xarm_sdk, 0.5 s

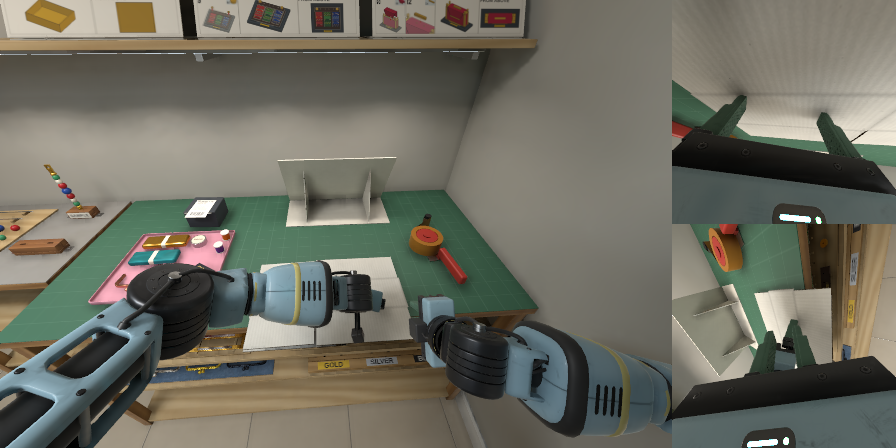R 427 -198 137, 74 1 -67, -67 -1 -74, 24. L 543 -98 29, 51 -18 -84, 34 94 0, 99. Base. Camera 136 -5 625, 78 -4 -62, -6 -100 0
right.set_servo_cartesian([426.9, -198.1, 136.8, -132.1, 0.1, -89.1])
right.set_gripper_position(186)
left.set_servo_cartesian([542.9, -97.9, 28.7, 179.9, 32.8, 160.1])
left.set_gripper_position(765)
base.move(0.0, 0.0, 0.0)

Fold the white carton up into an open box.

right.set_servo_cartesian([415.3, -197.3, 107.2, -122.8, -0.1, -89.7])
right.set_gripper_position(254)
left.set_servo_cartesian([540.2, -97.5, 23.8, 181.1, 32.0, 161.0])
left.set_gripper_position(764)
base.move(0.1, 0.1, 0.0)
